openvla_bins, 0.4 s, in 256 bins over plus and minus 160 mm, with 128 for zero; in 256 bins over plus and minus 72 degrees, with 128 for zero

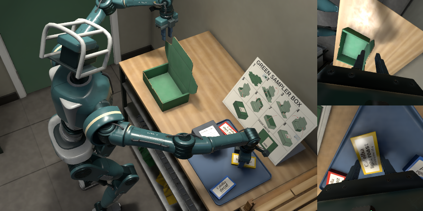R 378 251 1651, -2 58 82, -20 80 -57, 56. L 42 -350 1808, 2 68 73, 76 -49 43, 30. Base. Camera 1490, 3 -59 -81

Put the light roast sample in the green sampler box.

129 99 89 128 128 128 106 128 128 128 128 128 128 70 128 128 128
